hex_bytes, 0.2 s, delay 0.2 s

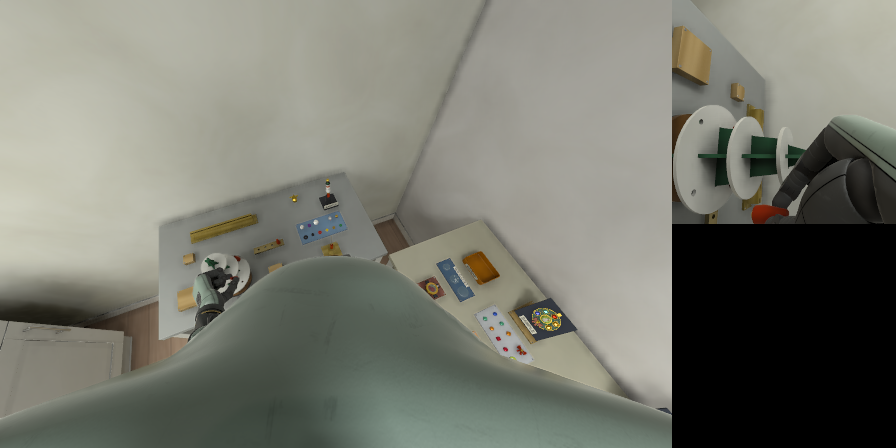R -338 715 201, 26 70 66, -89 -9 45, 0, tips 19 42 148, 22 68 150, 8 54 76, -13 52 67. Base. Camera 1718, 0 87 49, 100 0 0

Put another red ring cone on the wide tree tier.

9A59307D476B77776AFF2800800800800800800800800800800800800800800800
